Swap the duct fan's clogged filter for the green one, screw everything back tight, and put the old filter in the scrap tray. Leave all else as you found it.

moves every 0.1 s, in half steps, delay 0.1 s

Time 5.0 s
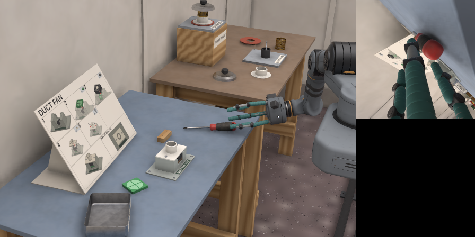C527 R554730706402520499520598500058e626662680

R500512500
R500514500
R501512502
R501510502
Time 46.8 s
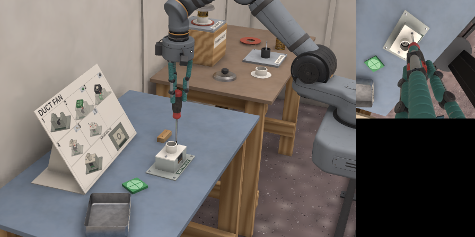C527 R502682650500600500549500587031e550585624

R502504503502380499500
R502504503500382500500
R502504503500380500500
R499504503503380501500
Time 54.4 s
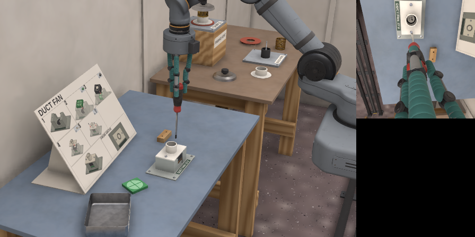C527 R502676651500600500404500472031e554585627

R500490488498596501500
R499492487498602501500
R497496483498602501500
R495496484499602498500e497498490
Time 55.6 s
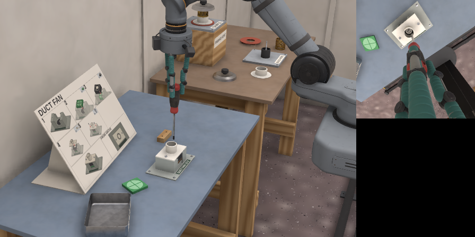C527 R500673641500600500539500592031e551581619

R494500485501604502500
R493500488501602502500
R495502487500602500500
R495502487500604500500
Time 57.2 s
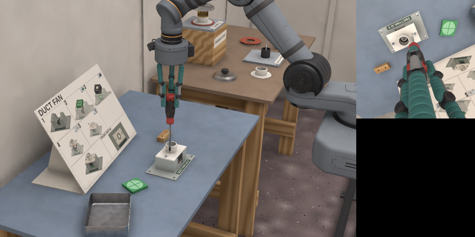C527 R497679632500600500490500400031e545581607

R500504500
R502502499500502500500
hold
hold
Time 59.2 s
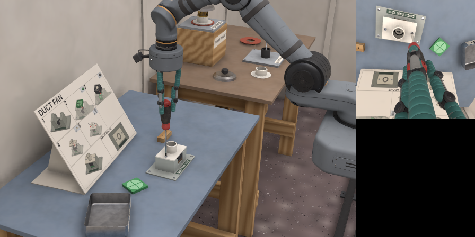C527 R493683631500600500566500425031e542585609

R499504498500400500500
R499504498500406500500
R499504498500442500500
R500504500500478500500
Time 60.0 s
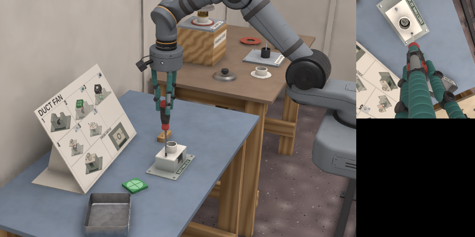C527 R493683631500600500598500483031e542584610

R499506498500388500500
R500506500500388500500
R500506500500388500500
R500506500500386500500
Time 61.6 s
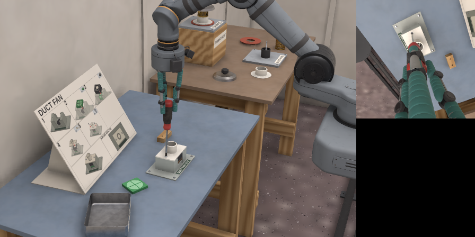C527 R495683631500600500400500499031e546585616

R498506501500434500500
R498506501500476500500
hold
hold
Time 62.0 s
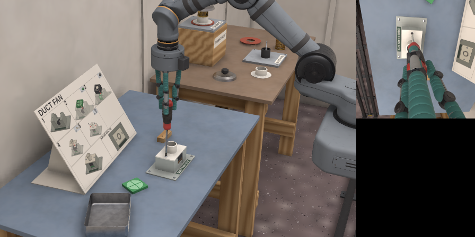C527 R494683632500600500408500460031e546586617

R500498500498504501500
R499492503498518501500
R500492500500556500500
R502494499500594500500
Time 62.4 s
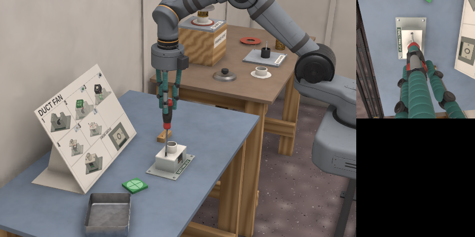C527 R494682632500600500405500470031e547586617

R502498496500612500500
R501500497500616500500
R501502497500616500500e501500497
R500500496500616500500
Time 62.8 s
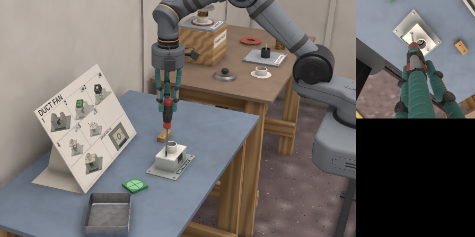C527 R495682631500600500413500550031e546584615

R499498498498616501500
R498498497498616501500
R498500497500614500500
R496500498500616500500
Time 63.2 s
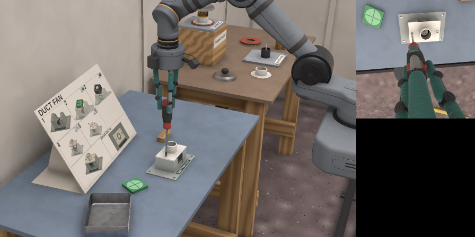C527 R494682631500600499482501598031e546584615

R496500498501616502500
R497500499501616502500
R498500501500616500500
R497498502500616500500
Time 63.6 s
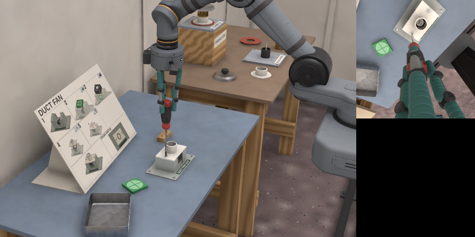C527 R494682630500600500563500578031e545584613

R497500502500616500500
R497500502500614500500
R498500501501614502500
R499498503501616502500
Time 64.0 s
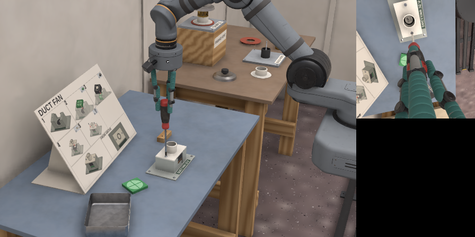C527 R493682631500600500600500503031e543584611

R499498503500616500500
R500500504500616500500
R502500503500616500500
R501500502500608500500
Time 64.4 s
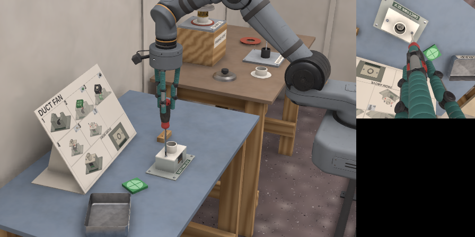C527 R493682632500600500567500426031e542584610

R501504502500568500500
R500510500502516499500
R499508498502456499500
R499504498500408500500
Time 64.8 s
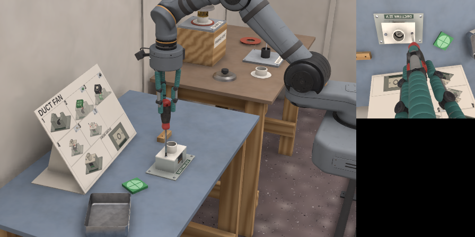C527 R493683632500600500537500407031e542585609

R499504498500386500500
R499504498500382500500
R499504498500380500500
R501504497500382500500
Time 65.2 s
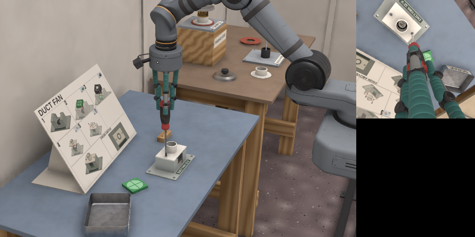C527 R493683631500600500594500465031e542585610

R501504497500382500500
R502504499500382500500
R502504499500382500500
R502504499500382500500
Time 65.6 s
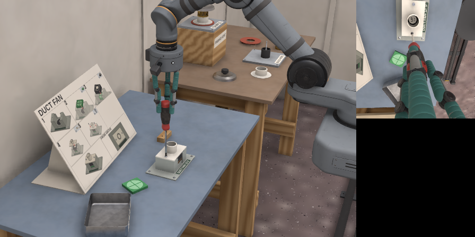C527 R494683630500600500587500549031e543584611

R503504501502382499500
R503504501502382499500
R502504503500382500500
R502504503499380498500
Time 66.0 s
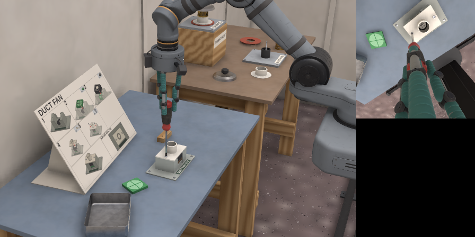C527 R494683630500600500508500600031e545584613

R502504503502380499500
R501504502502382499500
R499504503502382499500
R500504504502382499500
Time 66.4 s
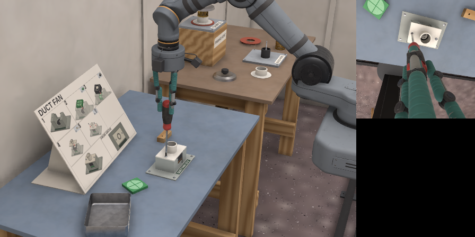C527 R495683631500600500436500577031e546585615

R500504504500382500500
R500504504500382500500
R498504504502382499500
R497504502502388499500
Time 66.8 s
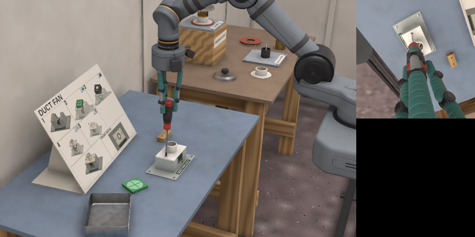C527 R495683632500600500400500501031e546585616

R498504501500430500500
R499504503500474500500
hold
R500504500
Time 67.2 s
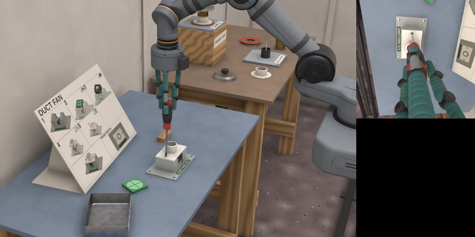C527 R494683632500600500408500460031e546586617

hold
R500498500501504502500
R500492500500518500500
R500492500500556500500
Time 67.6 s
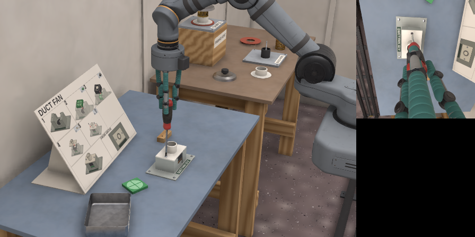C527 R494683632500600500407500463031e547586617

R501496497500594500500
R502498496500612500500
R501498497500614500500
R501500497500616500500
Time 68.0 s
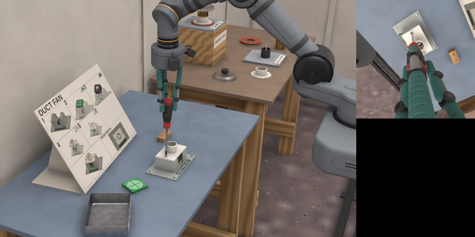C527 R495682631500600500405500530031e546585616

R500500496498616501500
R498500497501616502500
R499500498500616500500
R498500497500616500500
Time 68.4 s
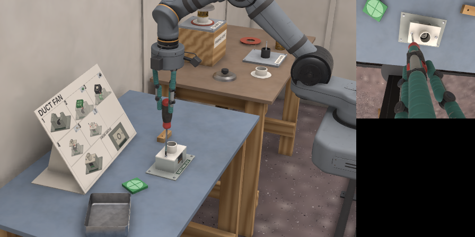C527 R494682631500600500461500592031e546584614

R496500498500616500500e499500498
R497500499501616502500
R498500501499614503500
R498498501498616501500
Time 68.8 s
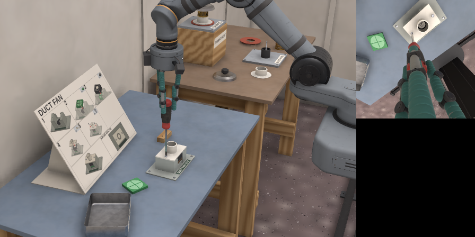C527 R494682631500600500545500589031e545584613

R496498500500616500500
R496500500500616500500
R497500502500616500500
R499500503501616502500
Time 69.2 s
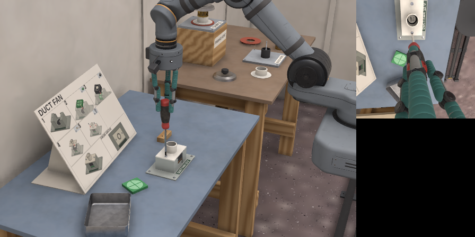C527 R493682631500600499597500523031e544584612

R499500503501614502500
R499498503500614500500
R500498504500616500500
R500500504500616500500
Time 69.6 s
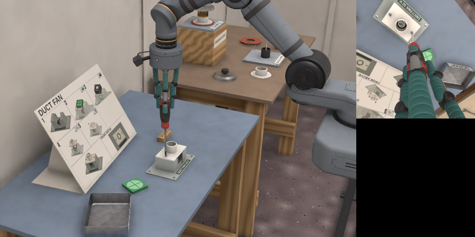C527 R493682631500600500581500442031e543584610

R502500503500608500500
R503504501502568499500
R500510500502516499500
R499508498500456500500
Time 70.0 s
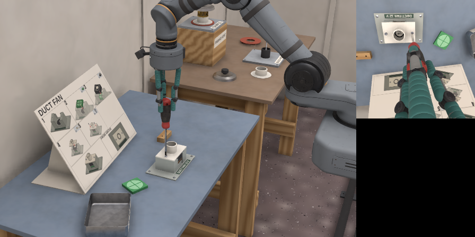C527 R493682632500600500532500405031e542584609

R497504499500408500500
R499502498500386500500
R499502498500382500500
R501502497500382500500
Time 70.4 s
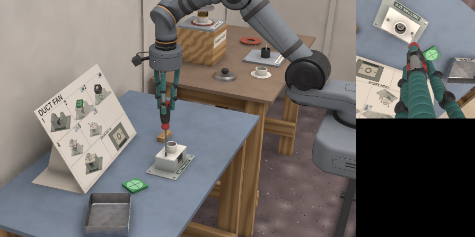C527 R493683631500600500589500455031e542584610

R501504497500382500500
R501504497500384500500
R501504497500384500500
R502504499500382500500
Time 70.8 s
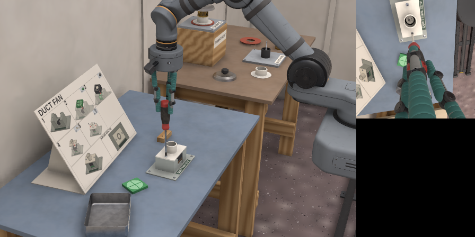C527 R493683631500600500596500529031e543584611

R502504499500382500500
R503504501502384499500
R503504501502384499500
R501504502502382499500
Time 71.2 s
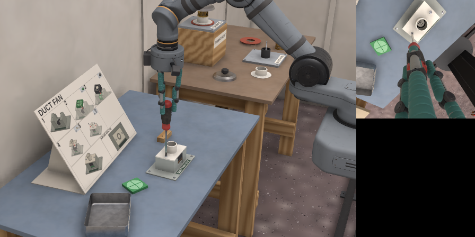C527 R494683630500600500539500592031e544584613

R502504503502382499500
R502504503502382499500
R500504504500382500500
R500504504502382499500
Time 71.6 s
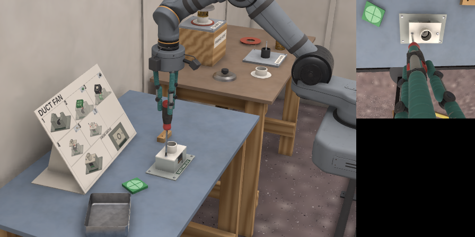C527 R495683631500600500454500589031e546584614

R500504504502384499500
R498504504502382499500
R498504504502382499500
R498504504502382499500
